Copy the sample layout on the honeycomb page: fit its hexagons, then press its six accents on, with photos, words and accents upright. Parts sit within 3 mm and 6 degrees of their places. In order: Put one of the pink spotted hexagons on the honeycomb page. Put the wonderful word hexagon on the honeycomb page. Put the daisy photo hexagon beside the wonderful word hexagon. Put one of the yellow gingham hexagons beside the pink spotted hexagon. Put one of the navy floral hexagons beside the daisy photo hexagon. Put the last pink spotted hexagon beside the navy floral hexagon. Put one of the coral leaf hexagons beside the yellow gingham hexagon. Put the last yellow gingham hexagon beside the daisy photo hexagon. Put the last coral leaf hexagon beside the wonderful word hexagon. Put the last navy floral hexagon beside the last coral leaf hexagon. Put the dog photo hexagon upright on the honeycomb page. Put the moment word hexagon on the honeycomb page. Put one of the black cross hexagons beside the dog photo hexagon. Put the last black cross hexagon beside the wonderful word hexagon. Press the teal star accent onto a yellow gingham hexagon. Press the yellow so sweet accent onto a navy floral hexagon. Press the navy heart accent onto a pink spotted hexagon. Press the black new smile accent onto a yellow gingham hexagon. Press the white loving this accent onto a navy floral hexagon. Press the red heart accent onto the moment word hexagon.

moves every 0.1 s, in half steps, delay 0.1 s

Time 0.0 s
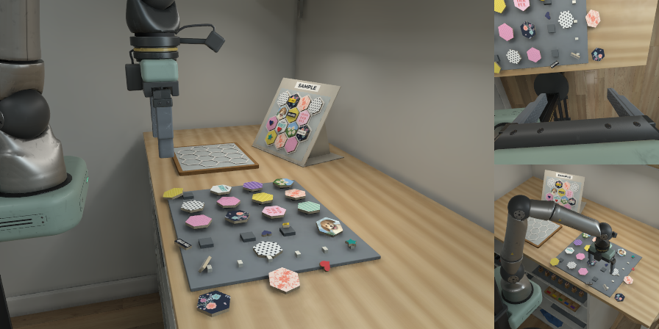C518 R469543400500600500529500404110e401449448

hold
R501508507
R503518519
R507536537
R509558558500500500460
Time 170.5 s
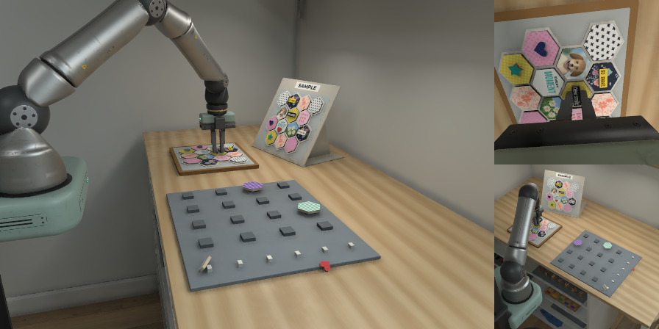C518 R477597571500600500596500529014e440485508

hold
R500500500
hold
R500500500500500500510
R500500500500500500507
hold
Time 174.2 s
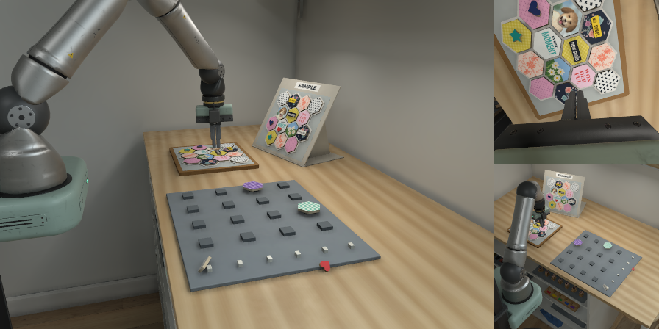C518 R477587549504600500600496505002e433470495

R501500380500540494538
R503500380501540492500
R503498380501542492500
R501500384503542493500
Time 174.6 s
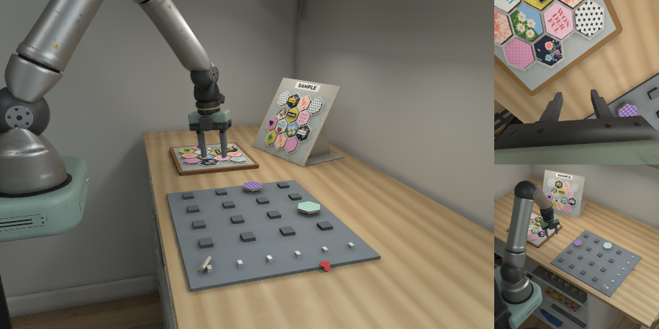C518 R478587522510600499596490473051e425461485

R502500382503540493500
R500500382503540493500
R500500382505540493500
R503500380505540493500
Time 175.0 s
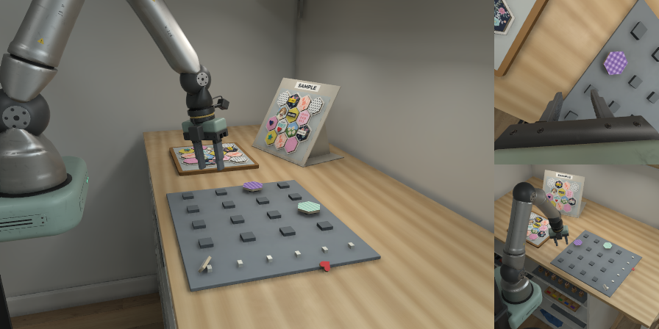C518 R478587496515599498582486444051e420456475

R502498382505540493500
R502500382506540491500
R502500382506540491500
R500500382506540491500
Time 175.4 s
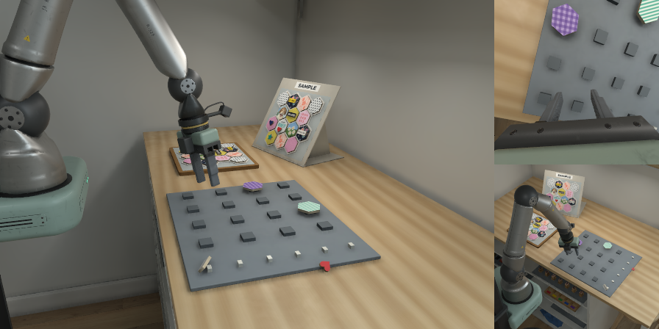C518 R479587469520598497560485421051e417454466

R503498380506540491500
R502500382507540492500
R502500382508540490500
R501500380508540490500
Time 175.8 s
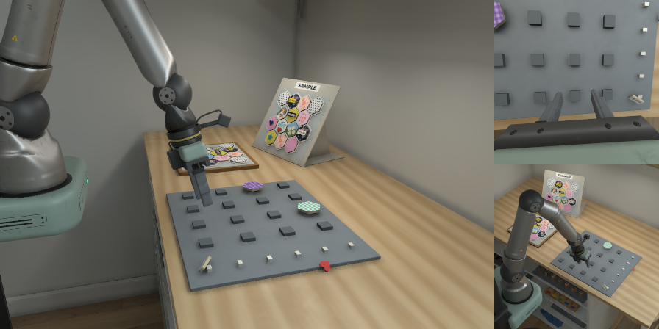C518 R479587442525597495531487406051e417453454

R500502382510540491500
R502508387510540491500
R502516404511538489500
R502524425511536489500
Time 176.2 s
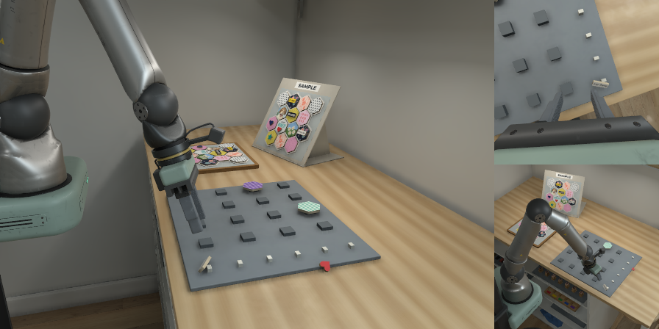C518 R480587416530595494500494400051e416456438

R502528453507528492500
R500526483506518496500
R500516496
hold
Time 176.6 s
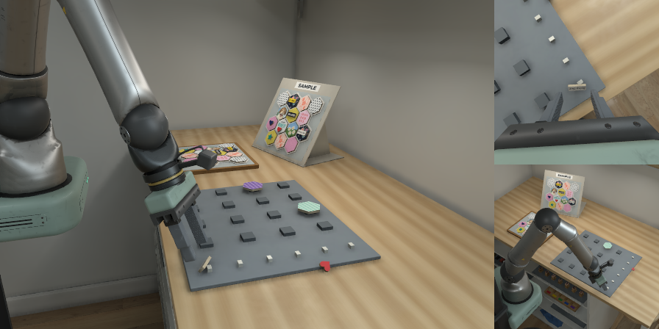C518 R480593405534594494478501402051e418460426

hold
hold
R504510500
R507520499
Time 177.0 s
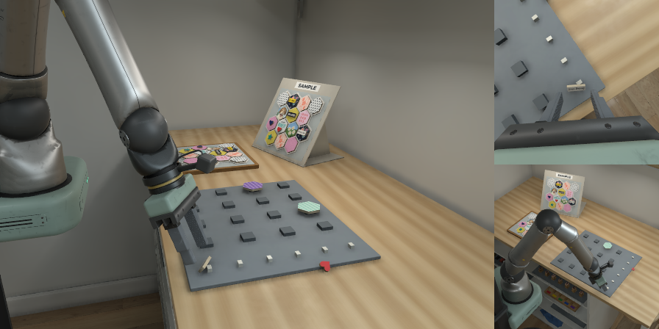C518 R480594405534594494478501403051e418460425

R507520499
R507516499
R504512500
R503506499
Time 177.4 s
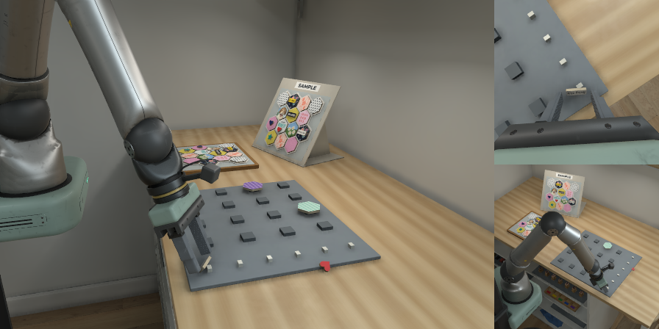C518 R482598405534594494478501403051e421463423

R502502501
hold
hold
R498500499500500500489
hold
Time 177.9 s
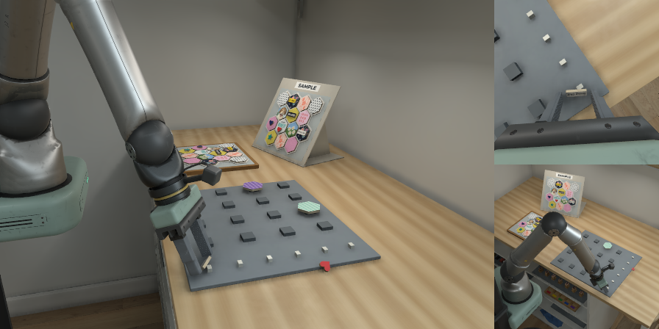C518 R482599405534594494478501402051e422464422

R500500500
hold
hold
hold
R500500500500500500491
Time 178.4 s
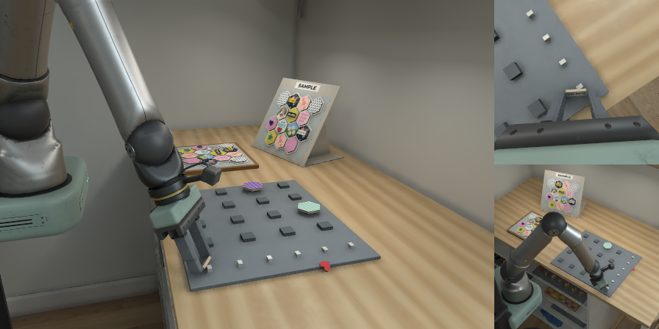C518 R482599405534594494478501402040e422464422

hold
hold
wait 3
R500488500
R500474504498498499500
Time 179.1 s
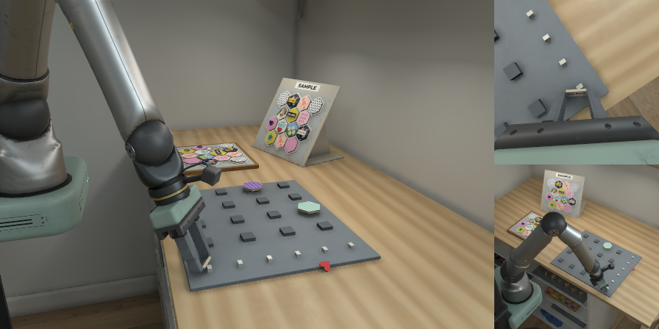C518 R482598404534594494478501402037e421463423

R498458521494484500500
R497450540488466502500
R496458563484450502500
R495474587482440501500
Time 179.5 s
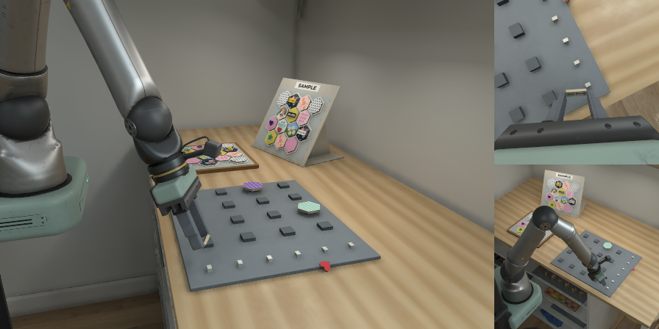C518 R482589411535593494496495400037e417458430

R495486597482438501500
R494494601480436501500
R494498601480436501500
R495500599478438500500
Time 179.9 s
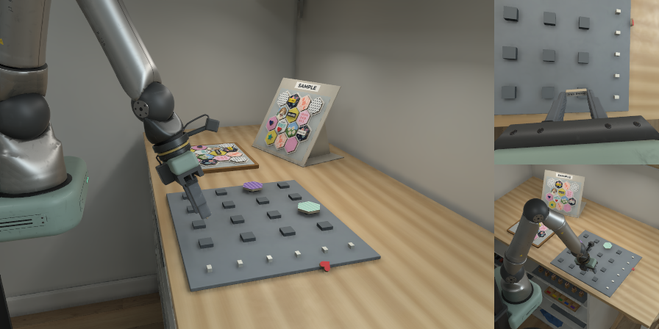C518 R480586433537593497544480412037e413454440

R495500599479438498500
R495500599481438499500
R494500597481440499500
R495500593479442498500
